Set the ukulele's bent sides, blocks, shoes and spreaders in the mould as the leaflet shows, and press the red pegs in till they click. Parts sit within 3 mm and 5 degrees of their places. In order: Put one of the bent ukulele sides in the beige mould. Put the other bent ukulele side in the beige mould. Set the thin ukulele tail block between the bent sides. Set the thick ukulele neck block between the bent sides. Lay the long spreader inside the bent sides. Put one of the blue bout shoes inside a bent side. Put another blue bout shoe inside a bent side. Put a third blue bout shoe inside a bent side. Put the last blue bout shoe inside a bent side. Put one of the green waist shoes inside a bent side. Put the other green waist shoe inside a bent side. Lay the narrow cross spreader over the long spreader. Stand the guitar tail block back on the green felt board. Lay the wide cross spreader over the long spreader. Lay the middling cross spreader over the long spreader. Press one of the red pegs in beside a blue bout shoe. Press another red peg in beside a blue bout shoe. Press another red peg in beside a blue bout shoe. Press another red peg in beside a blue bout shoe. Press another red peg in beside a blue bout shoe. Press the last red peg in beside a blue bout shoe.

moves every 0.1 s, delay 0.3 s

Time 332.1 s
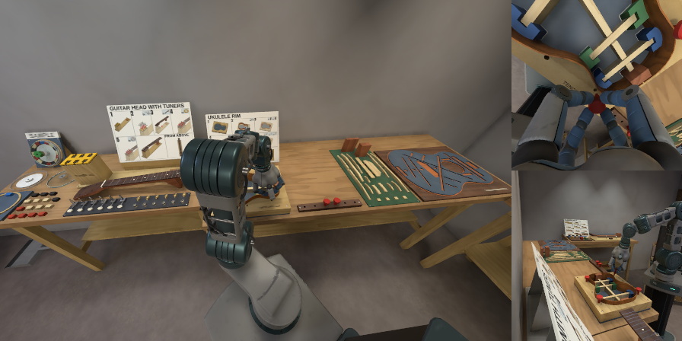C543 R516645371522597504596477517023t500480655i521500656m500521656r479500656e483550307 E463543

hold
R500502501
R500504501
R501506500
R501506500
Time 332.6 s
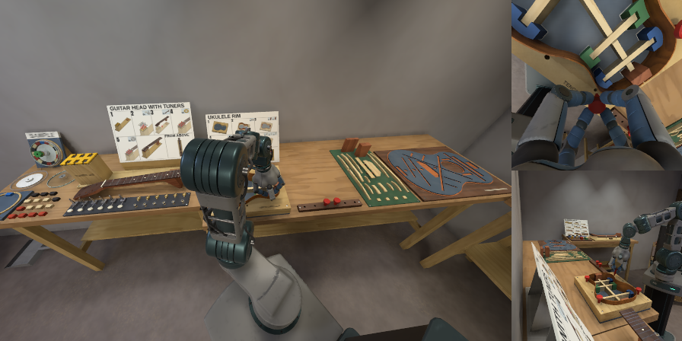C543 R516645371522597504596478517023t500480655i521500656m500521656r479500656e483550307 E463543

R501506500
R500505500
R500505500
R498503500
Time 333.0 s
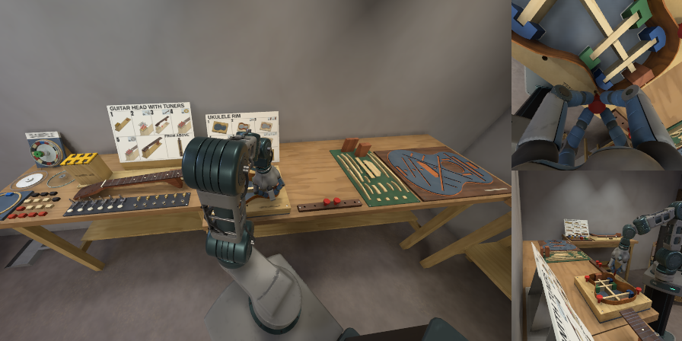C543 R516647371522597504596478517023t500480655i521500656m500521656r479500656e483550308 E463543

R496501499500499502500
R498501500499499506500
R503501500498500511500
R506501501497500513500
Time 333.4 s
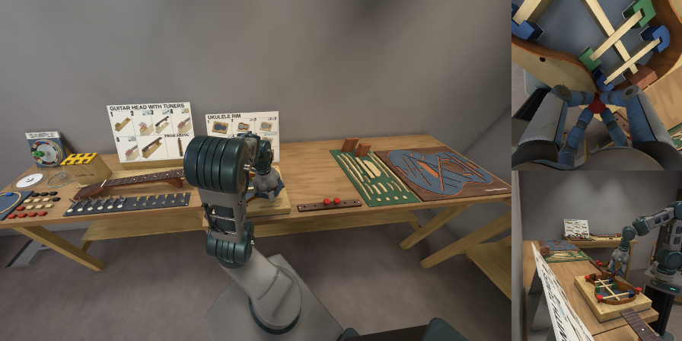C543 R516649371522597504596478517023t500480655i521500656m500521656r479500656e483550309 E463543

R506502501498500512500
R506503501498500510500
R504503501499500507500
R502505501
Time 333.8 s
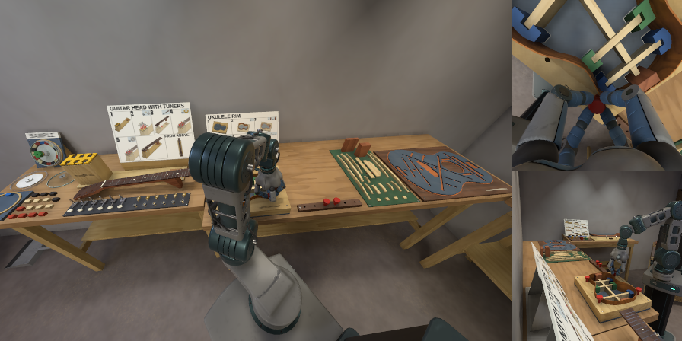C543 R516649371510599502598490518023t500480655i521500656m500521656r479500656e486550311 E463543

R500507500t500524486i461500471
R500508500
R500507500
R500508500
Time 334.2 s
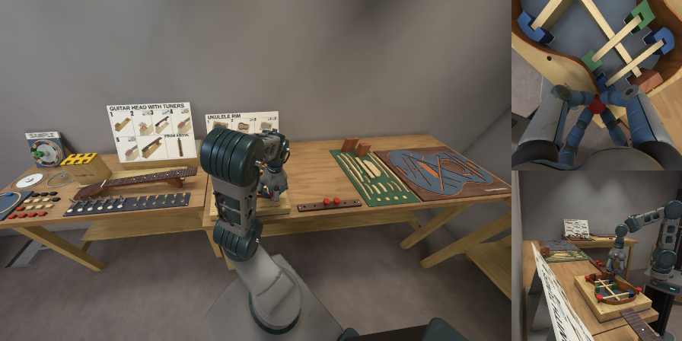C543 R518650372500600501598500518023t500480655i521500656m500521656r479500656e489550315 E463543

R500509500
R500510500
R500508500
Rt500525484m500461471
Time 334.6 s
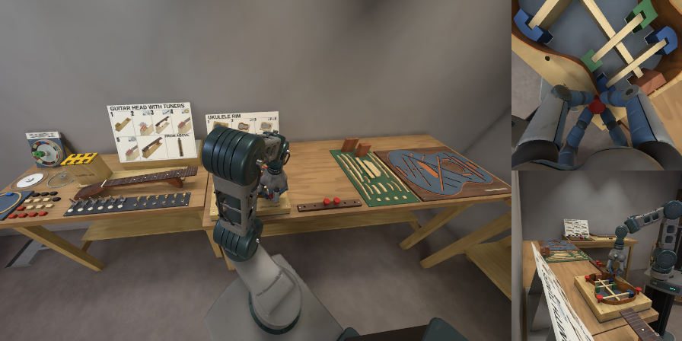C543 R518652372500600501598500518022t500480655i521500656m500521656r479500656e490550316 E463543

hold
hold
R500503499t500516492i474500485m500475485r526500485
R501499499500500500500t500503499i495500498m500495498r505500498
R501499499t500498500i502500500m500502500r498500500
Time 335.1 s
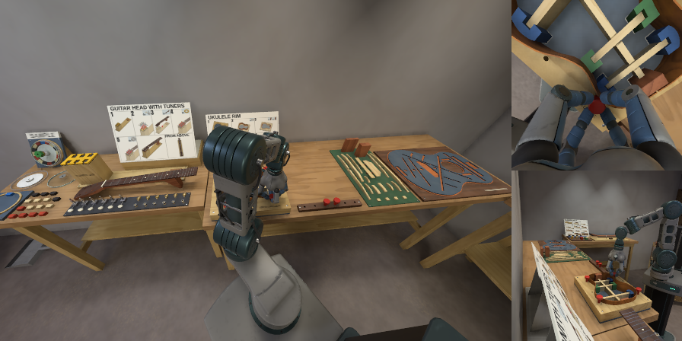C543 R518653372500600501598500518022t500480655i521500655m500521656r480500656e490550316 E463543

R501498499t500497500i503500500m500503500r496500500
R501497499t500497500i503500500m500503500
R500495500
R500491500
